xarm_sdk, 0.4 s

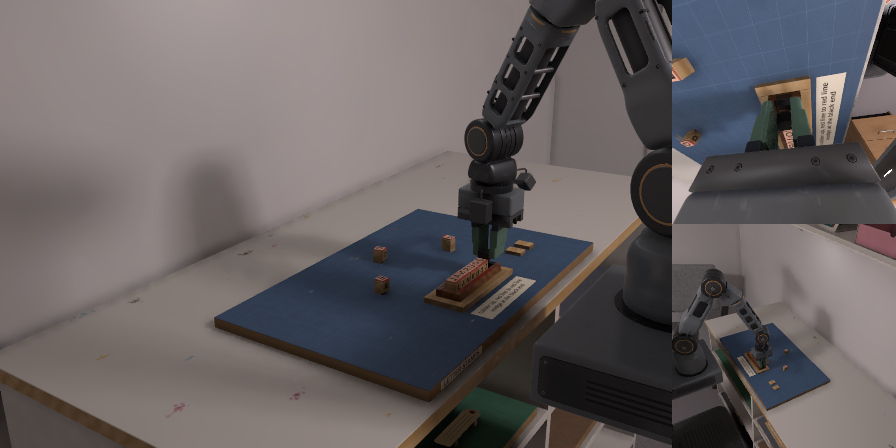R 390 -124 67, 0 0 -100, -100 0 0, 19. Base. Camera -130 997 546, 57 -75 -33, -81 -59 -3
arm.set_servo_cartesian([389.8, -124.0, 66.9, -180.0, 0.1, -90.1])
arm.set_gripper_position(169)
base.move(0.0, 0.0, 0.0)

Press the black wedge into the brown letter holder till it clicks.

arm.set_servo_cartesian([389.0, -124.5, 56.3, -179.9, 0.1, -90.1])
arm.set_gripper_position(0)
base.move(0.1, 0.0, 0.0)
